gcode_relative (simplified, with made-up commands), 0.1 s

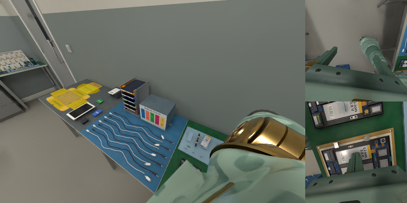R -54 -389 933, 24 9 -97, 34 -94 0, 0. L 299 398 1288, 0 0 -100, 0 -100 0, 110. Base. Camera 81 -53 1656, 62 -48 -62, -62 -79 0

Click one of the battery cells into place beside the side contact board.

T1 G91 G1 X0.0 Y-0.1 Z-5.2 A0.0 B0.0 C0.0 S0.0
